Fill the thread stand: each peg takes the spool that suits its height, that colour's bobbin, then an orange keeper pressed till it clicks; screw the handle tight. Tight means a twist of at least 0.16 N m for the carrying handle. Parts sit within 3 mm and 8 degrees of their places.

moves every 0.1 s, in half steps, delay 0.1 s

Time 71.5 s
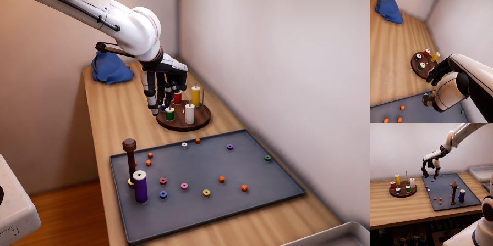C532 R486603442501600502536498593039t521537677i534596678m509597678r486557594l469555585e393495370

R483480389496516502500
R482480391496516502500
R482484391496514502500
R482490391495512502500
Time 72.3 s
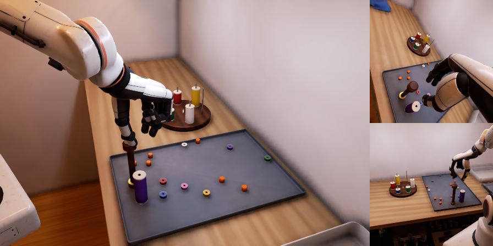C532 R478601396501600502555498584039t521537677i534596678m509597678r486557593l469555585e370494364

R497570477496502502500
R498554492
R499530497
hold
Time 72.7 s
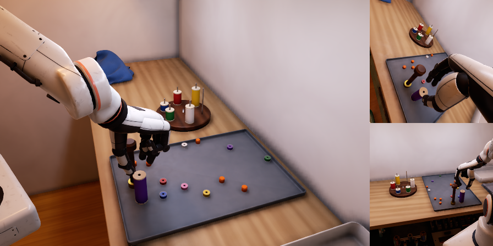C532 R477615390500600501556499583039t521537677i534596678m509597678r486557593l469555585e377493364

R498500499
hold
hold
hold
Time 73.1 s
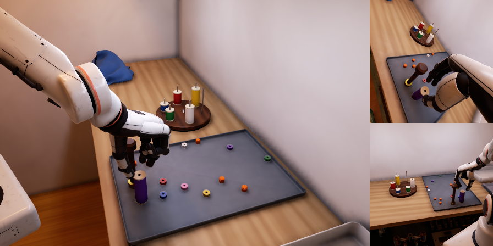C532 R477616390500600500556500583039t521537677i534596678m509597678r486557593l469555585e378493364

hold
R499500502
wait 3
R500518500
R500536500
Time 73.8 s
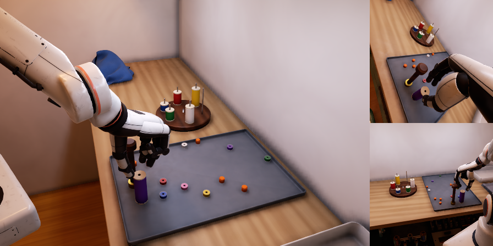C532 R477616390500600500556500583039t521537677i534596678m509597678r486557593l469555585e378493364

R500546500
R500540500
R498524499
hold
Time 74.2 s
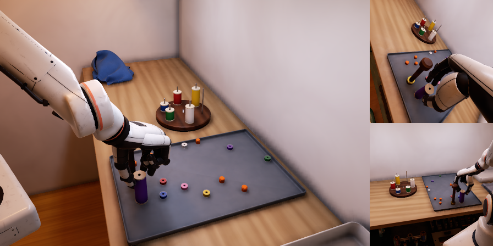C532 R477625390500600500556500583039t521537677i534596678m509597678r486557593l469555585e385494363

hold
hold
Rt500504500i500496500m500496500
Rt500506500i500494500m500494500
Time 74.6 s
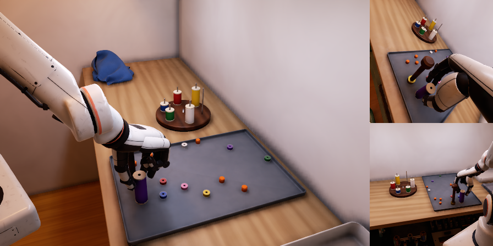C532 R477626390500600500556500583039t521537677i534596678m509597678r486557593l469555585e385494363

Rt500506500i500494500m500494500
Rt500506500i500493500m500494500
Rt500500499i500497499m500494499
Rt500505499m500498499
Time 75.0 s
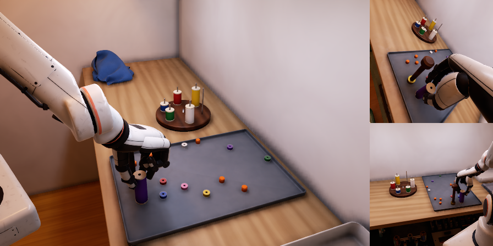C532 R477626390500600500556500583028t521541677i534590679m509591679r486557593l469555585e385494363

Rt501510497i499497498m500497498r500501497l501501497
Rt501516496i499495499m499496498r500500496l501501496
Rm499494497r500500496
Ri499493499r500500496l501501496
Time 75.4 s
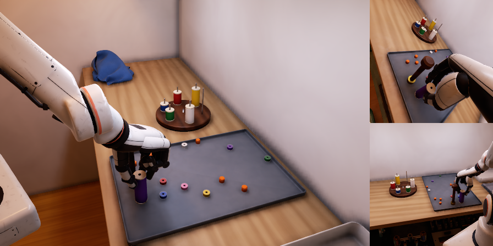C532 R477626390500600500556500583026t521543677i534590678m509590678r486557591l470556582e385494363

Rt502512497i499493498r500500496
Rr500500496l501501497
Rr500501496l500501497
R500496500
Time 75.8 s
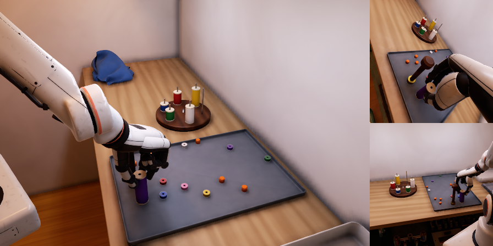C532 R477626390500600500556500583025t521543676i534589678m508590678r486557586l470557578e385494363

R502476504r499501496l500501497
R508454509
R526444531r499501497l500501497
R546444556
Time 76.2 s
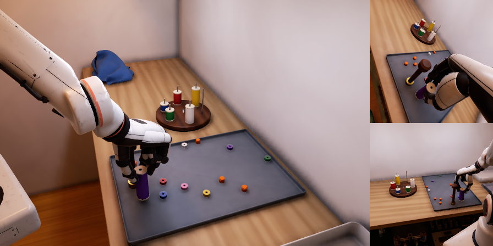C532 R478621391500600500556500583025t521543676i534589678m508590678r486558582l470559574e382493363

R557454574r500502498
R559462577
R558466581
R556466584i498493498r499502499
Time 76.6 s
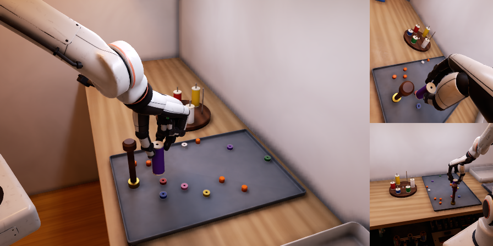C532 R489611405499600499556501583025t521543676i534589678m508590678r486559580l469559573e387494365

R553470585
R550472586
R547472591502498497500
R544474592
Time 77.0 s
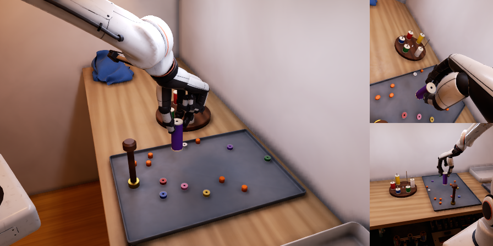C532 R501604423499600499556501583025t521543676i534589678m508590678r485561579l469559572e398496369

R540474592
R539476593
R534476593
R531476596
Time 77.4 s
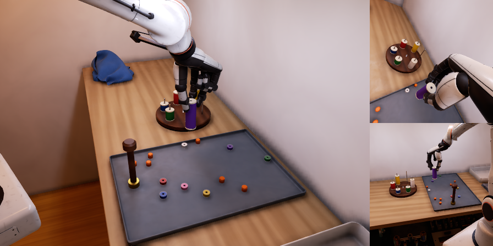C532 R511599444499600499555502583025t521543676i534589678m508590678r485561579l469559572e408499376

R527476598
R525478597
R522478600
R517478599
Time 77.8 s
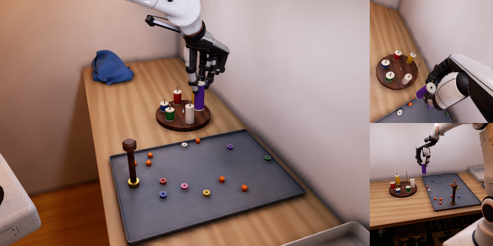C532 R518594465499600499555502583025t521543676i534589678m508590678r485561579l469559572e417505385

R514480600504498498500
R512480601
R509486590
R505492576
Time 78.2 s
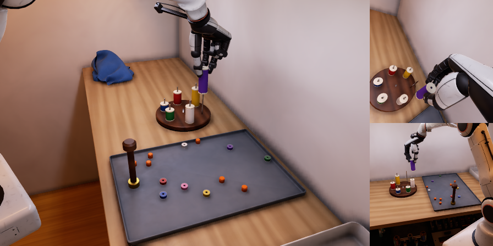C532 R521590487500600499554501584025t521543676i534589678m508590678r485561579l469559572e425513397

R502504549
R502514522
R500512504
hold
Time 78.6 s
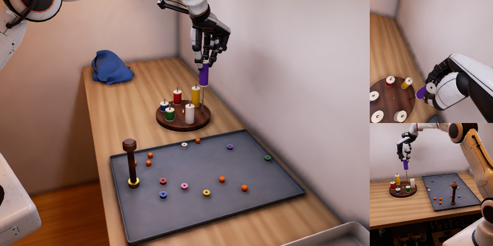C532 R522590499500600499554501584025t521543676i534589678m508590678r485561579l469559572e428520404

hold
Rm500495499
hold
hold
